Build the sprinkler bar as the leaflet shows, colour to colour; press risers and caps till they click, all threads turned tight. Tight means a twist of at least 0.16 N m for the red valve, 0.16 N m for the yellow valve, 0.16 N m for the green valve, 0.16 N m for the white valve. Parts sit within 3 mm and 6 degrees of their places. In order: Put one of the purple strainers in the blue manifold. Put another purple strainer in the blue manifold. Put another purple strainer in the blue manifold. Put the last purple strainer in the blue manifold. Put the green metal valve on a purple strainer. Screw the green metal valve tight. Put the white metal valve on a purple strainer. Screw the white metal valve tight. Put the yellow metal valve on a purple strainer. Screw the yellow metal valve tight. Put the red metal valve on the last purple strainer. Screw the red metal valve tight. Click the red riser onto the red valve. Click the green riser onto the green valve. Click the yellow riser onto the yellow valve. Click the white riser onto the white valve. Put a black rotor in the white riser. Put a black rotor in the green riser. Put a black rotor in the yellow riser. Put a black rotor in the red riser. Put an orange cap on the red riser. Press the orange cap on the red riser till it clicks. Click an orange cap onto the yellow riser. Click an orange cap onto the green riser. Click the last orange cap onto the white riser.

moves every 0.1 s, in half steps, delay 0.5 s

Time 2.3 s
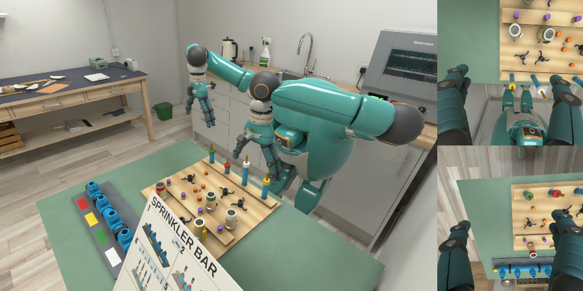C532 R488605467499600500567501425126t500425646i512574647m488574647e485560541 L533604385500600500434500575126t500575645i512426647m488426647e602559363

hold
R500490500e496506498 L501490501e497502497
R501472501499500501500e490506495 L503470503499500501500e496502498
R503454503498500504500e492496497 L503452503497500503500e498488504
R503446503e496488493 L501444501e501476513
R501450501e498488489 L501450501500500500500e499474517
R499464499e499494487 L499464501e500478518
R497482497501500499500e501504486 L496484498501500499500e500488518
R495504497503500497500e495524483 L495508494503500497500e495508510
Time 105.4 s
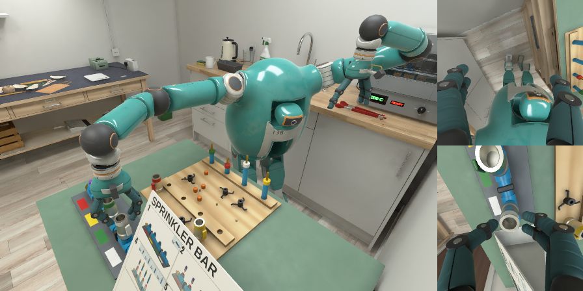C532 R441626357499600498585502552038t500472646i512527647m488527647e455574432 L621578442500600500405500468126t500575645i512426647m488426647e685538474

Rt500505500i500495500m500495500
Rt500501500i500495500m500495500
Rt500503499i500499500m500499500
R500500500500504500500t500510497i500495498m500494498
R500502500500530500500t500516494i500491496m500490496
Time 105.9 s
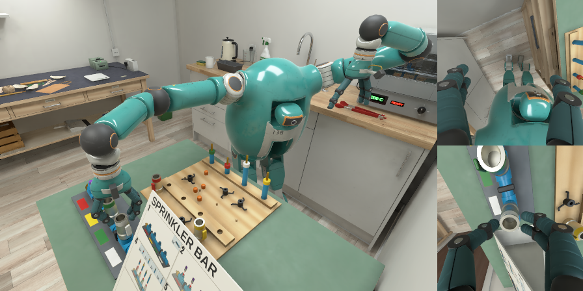C532 R441626358499600498585502552031t500476646i512524647m488523647e455574432 L621578442500600500405500468126t500575645i512426647m488426647e685538474

R500502500500558500500e500496500
R501500501500582500500t500515494m500489496
R501500501500600500500t500513495i500493498m500490497
R500500500500606497500t500514495i500492498
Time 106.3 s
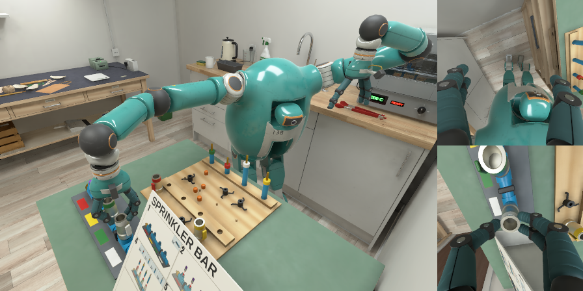C532 R441626358499600499586501552026t500477646i512520646m488520647e455574432 L621578442500600500405500468126t500575645i512426647m488426647e685538474

R500500500500608497500t500513495i500493498
R501500499500606500500
R501500499501606501500e504494499
R500500500500608500500
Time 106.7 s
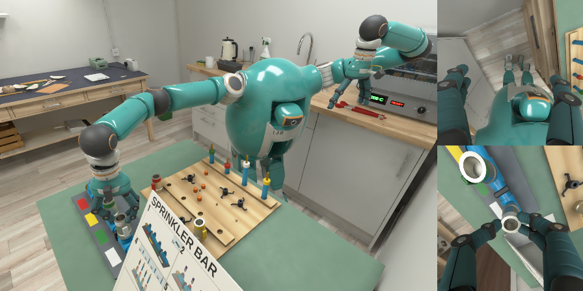C532 R441626358498600499600502505022t500479645i512518645m488519646e455574432 L621578442500600500405500468126t500575645i512426647m488426647e685538474

R500500500500608500500
R499500499500608500500t500514495i500491497m500489496
R499500499500606500500t500512495i500492497m500490496
R499500499500608500500t500514495m500489496
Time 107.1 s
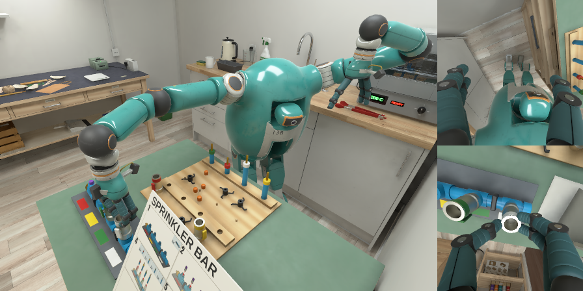C532 R441627358499600500572501431022t500480645i512519646m488519646e456574431 L621578442500600500405500468126t500575645i512426647m488426647e685538474

R497500500500608500500t500516494i500490497m500488496
R497500500500606500500t500518492i500489496m500486495
R497500500500606500500t500519492i500488496
R497500503500608500500e497494500
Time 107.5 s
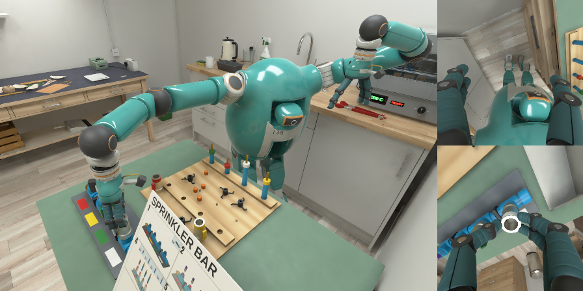C532 R441627358499600501500501400022t500480645i512518645m488519646e457574430 L621578442500600500405500468126t500575645i512426647m488426647e685538474

R497500503500608500500
R497498503500608500500
R497498503501608499500
R497500503501606499500
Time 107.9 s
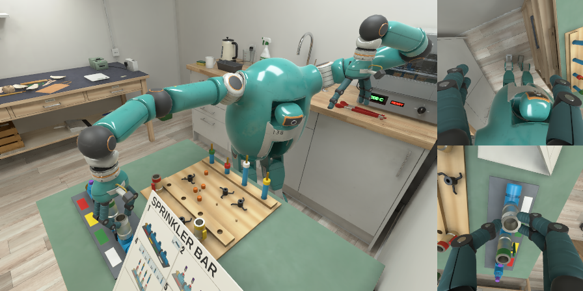C532 R441627358500600501428501431022t500480645i512518645m488519646e457575430 L621578442500600500405500468126t500575645i512426647m488426647e685538474

R497500503500608500500
R498498504500608500500
R498498504501606499500e497492505
R498500504501590499500
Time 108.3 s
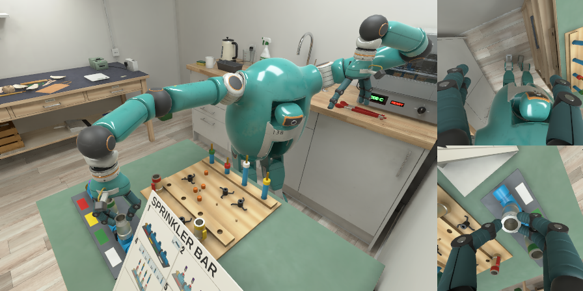C532 R441627357501600500400501506021t500480645i512518645m488519646e457574430 L621578442500600500405500468126t500575645i512426647m488426647e685538474

R498498504500572500500
R500498503500542500500
hold
hold
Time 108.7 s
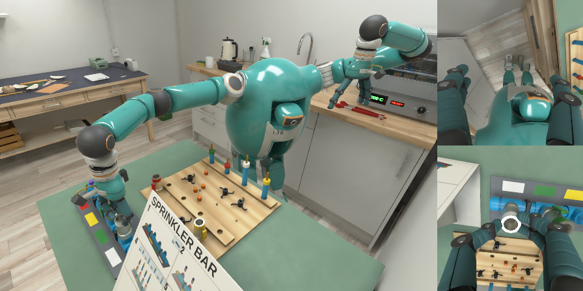C532 R441627357501600499436502576021t500480645i512518645m488519646e456574431 L621578442500600500405500468126t500575645i512426647m488426647e685538474

R501496504t500514494i500491497m500489496
Rt500505498i500497499m500496499
R500494503t500499500i500501500m500501500
R500492503500494500500t500498500i500502500m500502500
